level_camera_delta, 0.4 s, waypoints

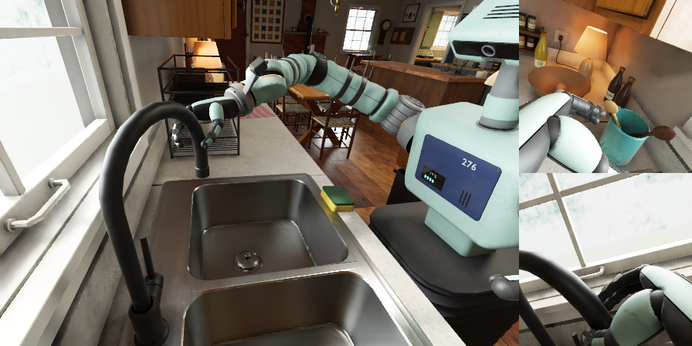R -107 168 394, -16 50 -85, -98 0 19, 33, tips 13 17 104, 20 62 105, 6 62 105. L 168 132 46, -88 46 -14, -22 -11 97, 81, tips 13 10 103, 18 -89 104, 3 -89 105. Camera 1355, 2 50 87, 100 -4 0

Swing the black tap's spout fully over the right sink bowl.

R508477540500500500520t499488500i500508500m500508500 L500500500
